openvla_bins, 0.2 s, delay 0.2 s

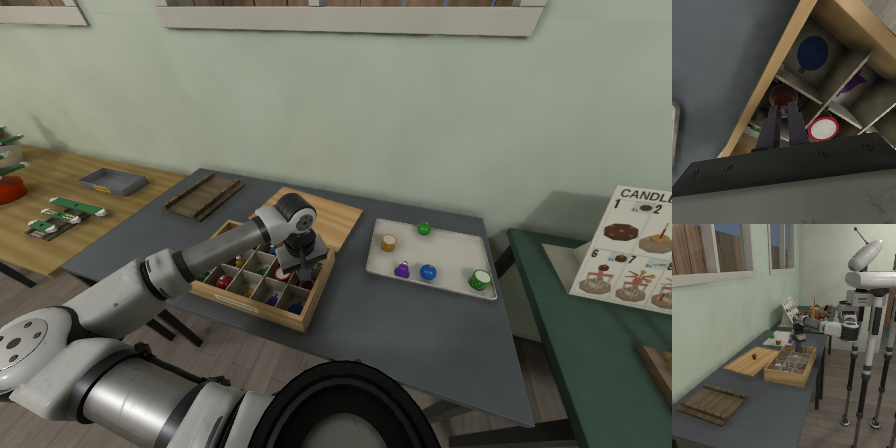R -81 140 599, 0 72 69, -89 31 -33, 11. Base. Camera 582, 0 -72 -70

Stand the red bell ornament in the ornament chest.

128 128 128 128 128 128 61 128 128 128
